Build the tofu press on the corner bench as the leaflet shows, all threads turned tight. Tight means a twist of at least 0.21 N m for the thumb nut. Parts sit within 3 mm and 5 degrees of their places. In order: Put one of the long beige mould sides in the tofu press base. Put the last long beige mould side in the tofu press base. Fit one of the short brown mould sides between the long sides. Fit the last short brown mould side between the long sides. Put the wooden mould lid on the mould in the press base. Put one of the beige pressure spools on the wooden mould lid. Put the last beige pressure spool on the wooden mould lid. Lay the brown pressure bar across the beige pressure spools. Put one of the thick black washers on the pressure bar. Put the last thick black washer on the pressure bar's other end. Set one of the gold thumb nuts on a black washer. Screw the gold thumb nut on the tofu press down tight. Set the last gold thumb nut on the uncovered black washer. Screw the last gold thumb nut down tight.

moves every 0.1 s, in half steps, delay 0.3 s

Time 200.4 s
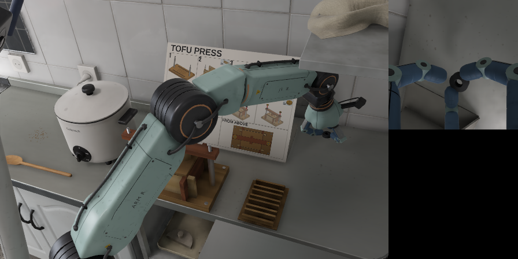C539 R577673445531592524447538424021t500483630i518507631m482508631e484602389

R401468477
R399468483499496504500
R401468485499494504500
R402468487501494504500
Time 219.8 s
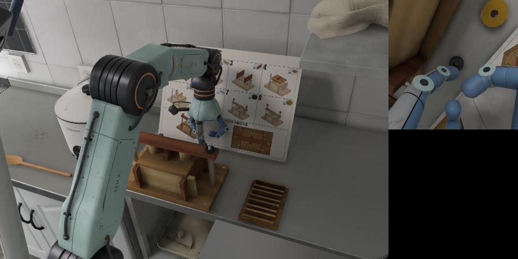C539 R491683456493597479540522589009t500500646i517509608m484509608e457591398

R496510501
R498510501
R500510500
R500512500
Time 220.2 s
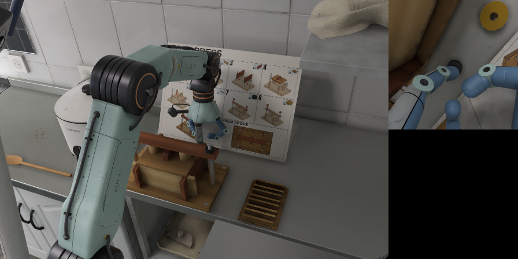C539 R490685457493597479540522589009t500500646i517509608m484509608e457591399

R500512500
R500510500
R500510500
R500500500
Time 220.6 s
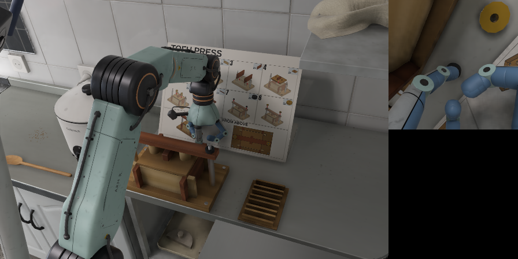C539 R490687457493597479540522589009t500500646i517509608m484509608e457592399

hold
hold
hold
hold
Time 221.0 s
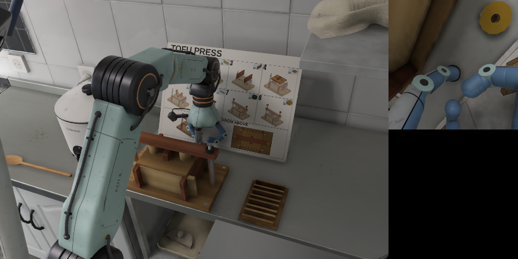C539 R490688457493597479540522589009t500500646i517509608m484509608e458592400

hold
hold
Rt500500501
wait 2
R500502500
R507502498
R517502492
R526502488
R532502488
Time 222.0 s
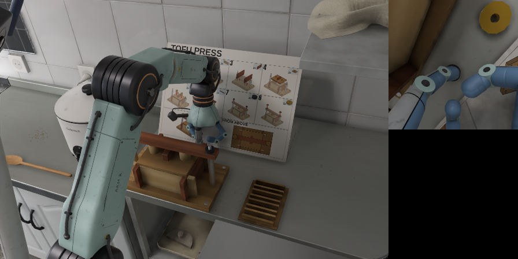C539 R490688457493597479540522589009t500500647i517509608m484509608e458592400

R535502486t500499500
R535500484
R534500482
R531502483
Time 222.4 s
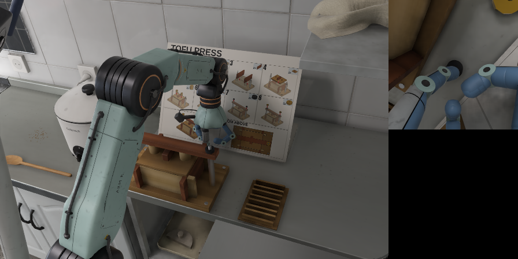C539 R496688454493597479540522589009t500500647i517509608m484509608e459592399

R531502483
R534500482
R534500482
R531500483
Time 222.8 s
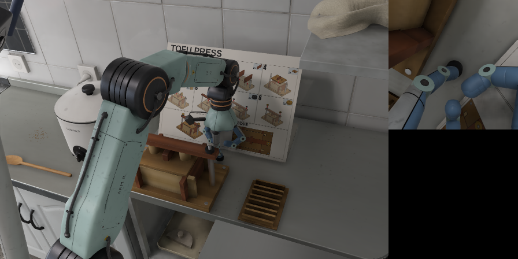C539 R503689451493597479540522589009t500500647i517509608m484509608e462593398

R532500481
R532502481t500501500
R534502482
R533500484
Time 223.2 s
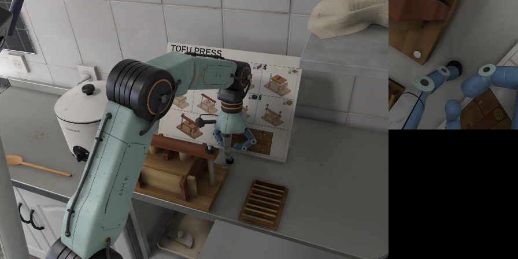C539 R510689447493597479540522589009t500500647i517509608m484509608e465594397

R533500484
R531502483t500499500
R532502481
R533502484
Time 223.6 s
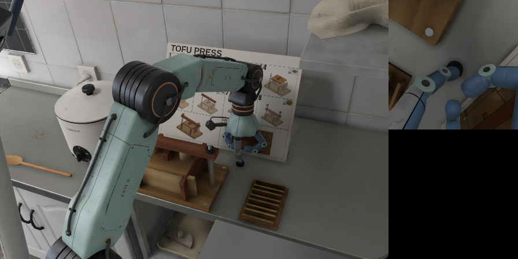C539 R517689443493597479540522589010t500501647i517509608m484509608e467595397

R535500484
R533502484
R531502483
R533502484
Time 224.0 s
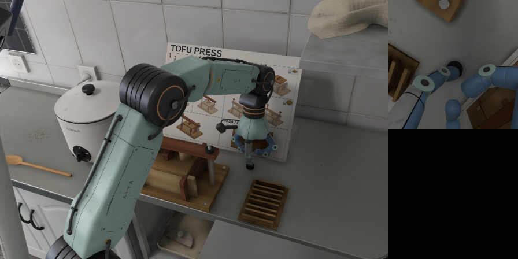C539 R524689439492597479540523589009t500500646i517509608m484509608e470596396

R533502484
R533502484
R533502484
R533502484t500499501
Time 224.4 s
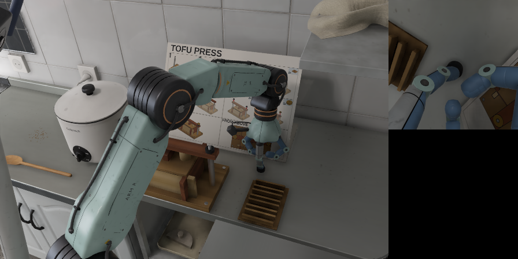C539 R531689436492597479540523589009t500500646i517509608m484509608e474598396

R533502484
R533502484
R534502482
R533502484
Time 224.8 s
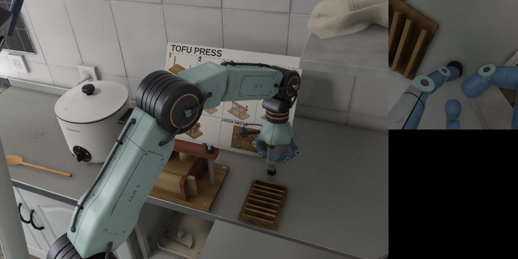C539 R538689432492597479540523589009t500500646i517509608m484509608e477600395

R533502486t500499500
R528502487
R519502490
hold
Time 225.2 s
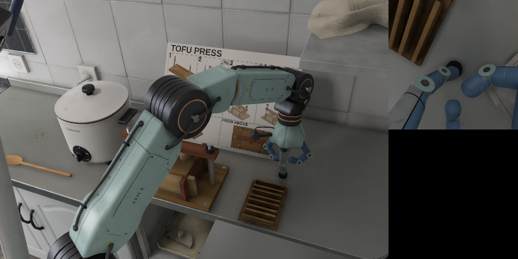C539 R546689429492597479540523589009t500500647i517509608m484509608e481603394

R500500500
hold
hold
hold
R500496500
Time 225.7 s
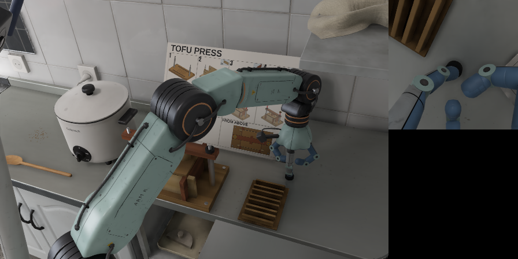C539 R549689427492597479540523589009t500500647i517509608m484509608e484605394

R500492500t500500501
R500492500502498500500
R500492500
R500494500500500500500
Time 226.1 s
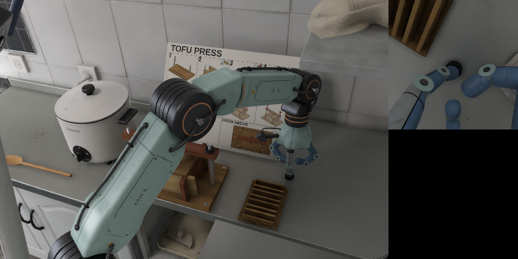C539 R549688427493597479540523589010t500499647i517509608m484509608e483605394

hold
Rt500500499
hold
hold
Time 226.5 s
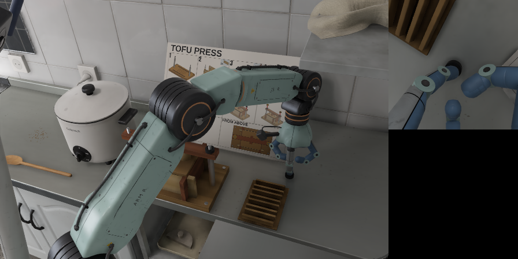C539 R549687427492597479539522589010t500500648i517509608m484509608e483604394

hold
R500476500t500501500
R500454500
R501456496503500495500
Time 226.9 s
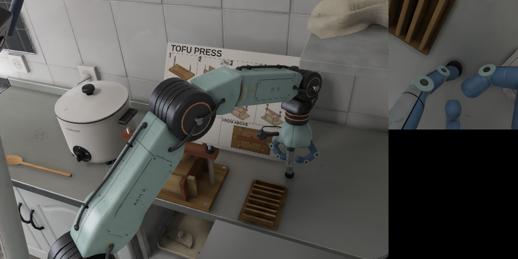C539 R549687427492597479539522589009t500500647i517509608m484509608e483604394

R506474493508502492500
R510490486516504486500
R515502481522506479500
R519508476525508475500
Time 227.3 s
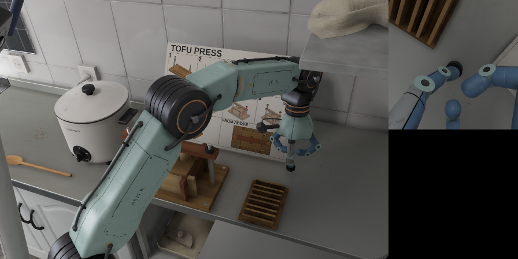C539 R549679427495598481540520590010t500500647i517509608m484509608e481602392

R523512473525508475500
R536516466521512483500t500499500
R545518460517516490500
R544518464511516499500
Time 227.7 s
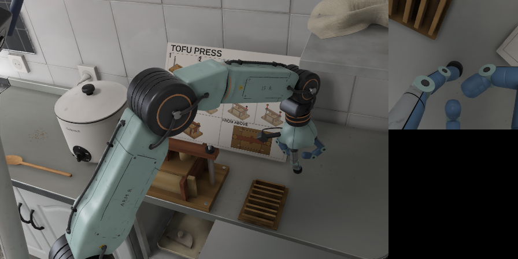C539 R553680423509600497546499589010t500501647i517509608m484509608e475593386

R536512472505512505500
R520506487500508506500
hold
R500500500500500500500
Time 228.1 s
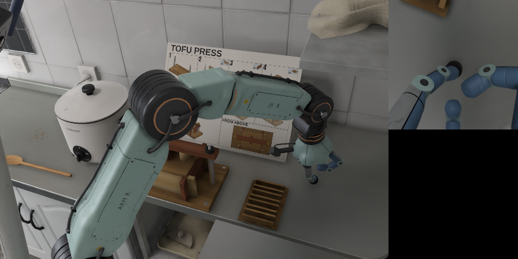C539 R562684416515599506554487583009t500500647i517509608m484509608e476592381

hold
Rt500501500
Rt500500501
Rt500488504i503502511m497502511
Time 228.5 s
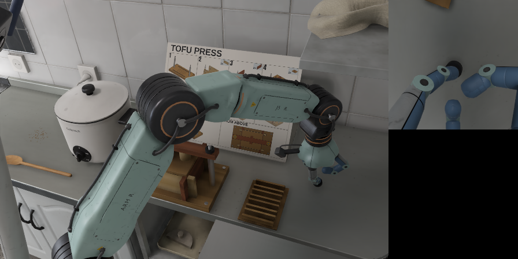C539 R563684415513599506556488582009t500500647i517509608m484509608e479594381

Rt500468508i517510531m483510531
Rt500439505i540523538m460523538
Rt500434497i548528526m451528526
Rt500452493i535521510m464521510
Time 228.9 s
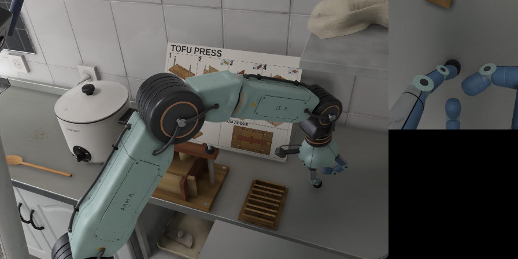C539 R564684415513599506556488582015t500494649i518510614m482510614e479594381

Rt500474492i520512499m480512499
Rt500486494
Rt500491496
Rt500494497
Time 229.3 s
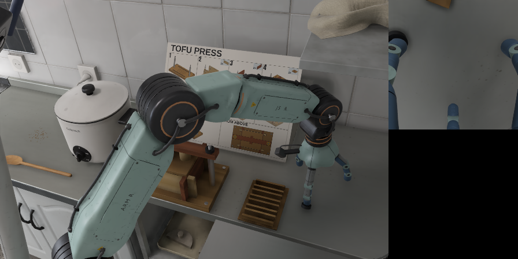C539 R564684415513599506556488582136t500424649i565538648m434538648e479594381

Rt500498499
Rt500516502i490494500m510494500
Rt500517502
Rt500515501i491494499m509495499
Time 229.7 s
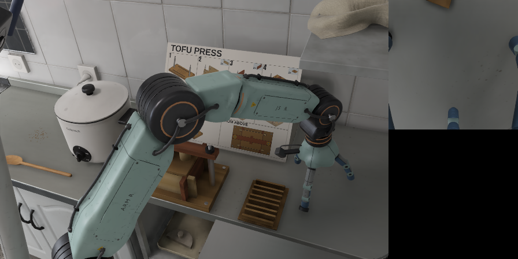C539 R564684415513599506556488582142t500413644i570541647m430541647e479594381

Rt500508500i492495499m509495499
Rt500506500i491495500m510494500
Rt500505500i490494500m511494500
Rt500506500i489494500m511494500
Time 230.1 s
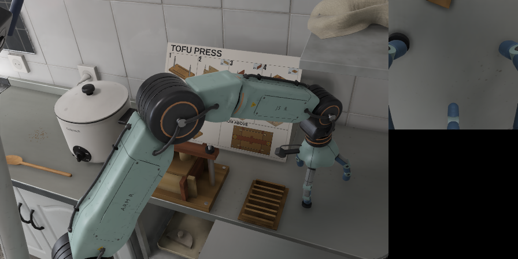C539 R564684415513599506556488582122t500431646i560534647m440534647e479594381

Rt500507500i490494500m510494500
Rt500508500i490494500m510494500
Rt500509500i490494497m510494496
Rt500509500i490494493m510494492
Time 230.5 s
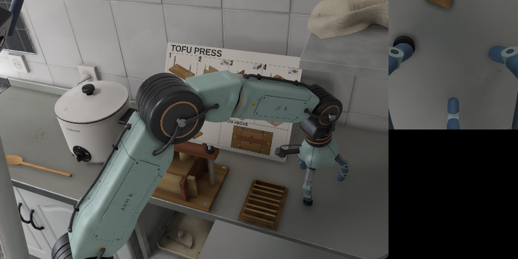C539 R564684415513599506556488582098t500438647i548527647m453527647e479594381

Rt500509500i490494490m512493487
Rt500509500i489494489m511494490
Rt500512493i491495492m504498494
Rt500512490i497498496m503498498
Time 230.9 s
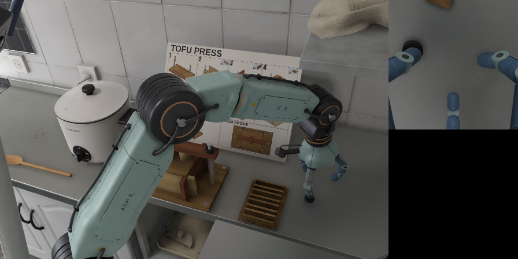C539 R564684415513599506556488582071t500449647i535520642m466520641e479594381

Rt500512488i498499499m502498499
Rt500510493i498499499m502499499
Rt500503501i495497498m505497498
Rt500501503i492496497m507496497
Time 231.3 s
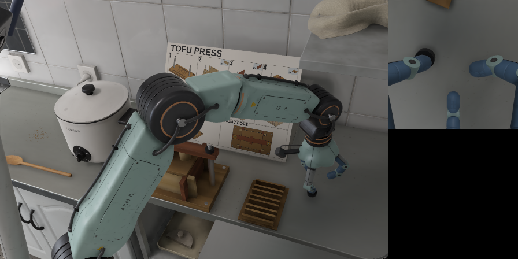C539 R564684415513599506556488582049t500463639i526515633m474515633e479594381

Rt500501501i492496496m508495496
Rt500503497
Rt500505495i497498499m503498499
Rt500502497i507504504m493504504
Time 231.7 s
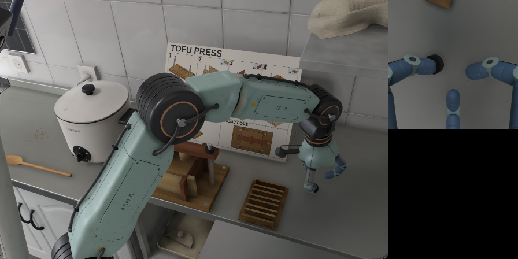C539 R564684415513599506556488582036t500469637i520512631m479512631e479594381

Rt500501497
hold
hold
Rt500499500m499501500
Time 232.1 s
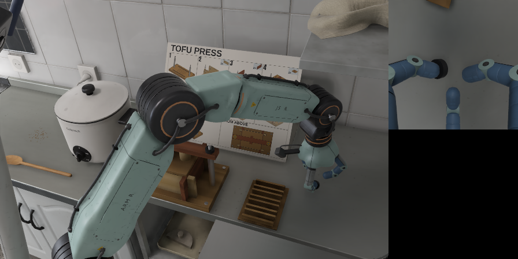C539 R564684415513599506556488582032t500473633i520512631m480511631e479594381

Rt500499500
hold
hold
hold
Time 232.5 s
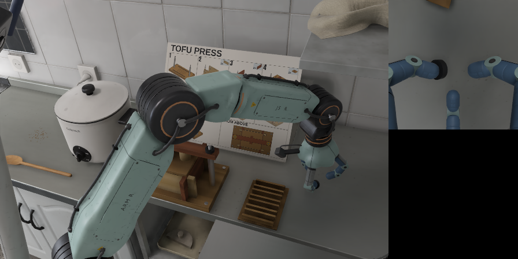C539 R564684415513599506556488582040t500472632i524514633m476514633e479594381

R500504500t500500501
R500510500
R500512500
R500512500
R500512500
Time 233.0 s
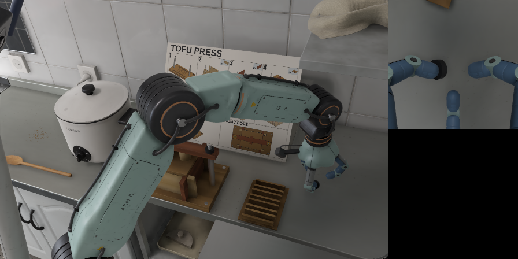C539 R564685415513599506556488582040t500472632i524514633m476514633e479594381

R498512500
R498510500
R500510500
R500512500
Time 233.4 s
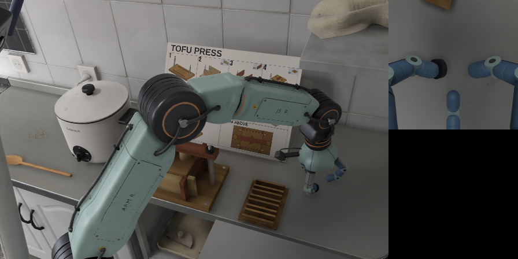C539 R564687415513599506556488582040t500472632i524514633m476514633e480595381

R500512500
R500510500
R500512500t500500501
R500512502
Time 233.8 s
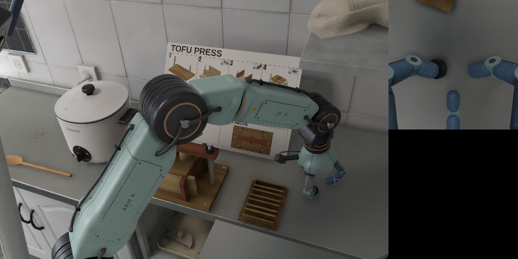C539 R563690414513599506556488582040t500472632i524514633m476514633e480595381

R500500500
hold
hold
Rt500499500
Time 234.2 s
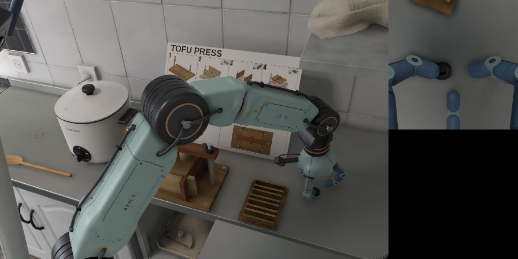C539 R563692415513599506556488582039t500473632i524514633m476514633e481596382

hold
hold
Rt500499500
hold
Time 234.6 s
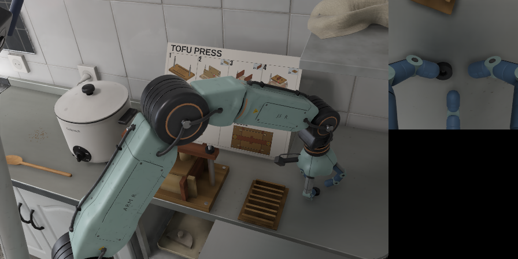C539 R563691414513599506556488582039t500473633i524514633m476514633e481595382

R499500498
R494500492
R493500488
R491500487
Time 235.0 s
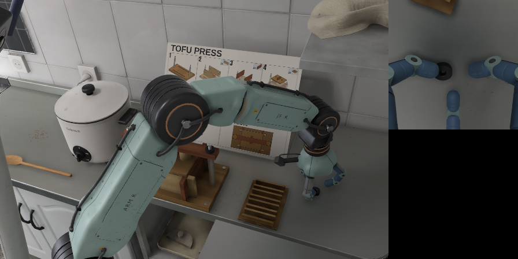C539 R563691414513599506556488582040t500472632i524514633m476514633e481595382

R491500487
R491500487
R493498488
R492496490
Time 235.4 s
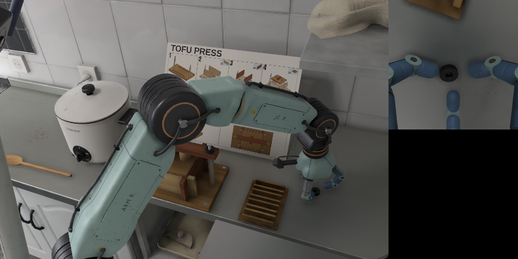C539 R562691412513599506556488582040t500472632i524514633m476514633e479594381

R496492493
R499488498
R500486500
R500484500
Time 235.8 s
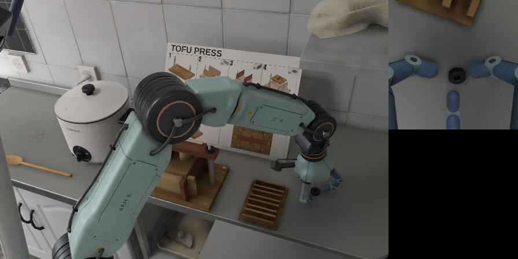C539 R560691410513599506556488582040t500472632i524514633m476514633e478592379

R500488500
hold
hold
R500500500500502500500t500501500i499499500m501499500
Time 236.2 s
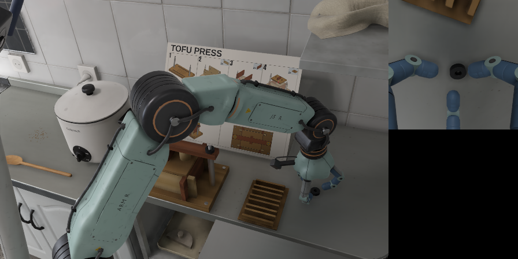C539 R560688409513599506556488582040t500472632i524514633m476514633e477592379

R500500500503508495500t500502500i497498499m502499499
R498500500507512489500t500504498i495497497m505497497
R498498500510520486500t500501500i498499499m502499499
R498500500512526486500t500503499i497498499m504498499
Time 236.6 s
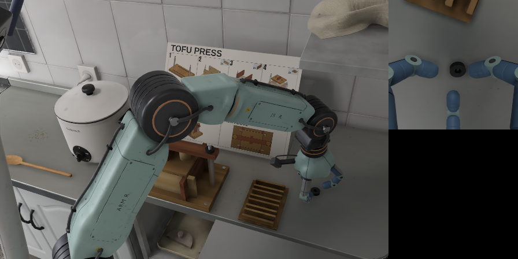C539 R560688409513599506557488581040t500472632i524514633m476514633e476591379

R500500502514530487500t500500501i502501502m499501502
R500500502515532489500
R500500502516534494500t500499501
R502500500515534498500
